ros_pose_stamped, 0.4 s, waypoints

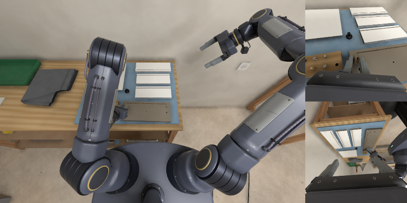R 541 -252 314, 0 71 -71, -100 0 0, 110. L 408 173 51, 71 -21 -67, -28 -96 0, 20. Base. Head 0 60. Camera 40 -1 746, 50 0 -87, 0 -100 0
right_pose: {position: {x: 0.5409, y: -0.2516, z: 0.3139}, orientation: {x: -0.654, y: 0.652, z: 0.272, w: 0.271}}
right_gripper: {position: 0.1100}
left_pose: {position: {x: 0.4085, y: 0.1732, z: 0.0507}, orientation: {x: 0.905, y: -0.128, z: 0.402, w: 0.057}}
left_gripper: {position: 0.0200}
base: {forward: 0.0000, left: 0.0000, turn_left: 0.000}
head: {pan: 0.002, tilt: 1.045}

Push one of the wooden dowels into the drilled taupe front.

right_pose: {position: {x: 0.5407, y: -0.2516, z: 0.3140}, orientation: {x: -0.654, y: 0.652, z: 0.272, w: 0.271}}
left_pose: {position: {x: 0.4084, y: 0.1726, z: 0.0429}, orientation: {x: 0.905, y: -0.129, z: 0.402, w: 0.057}}
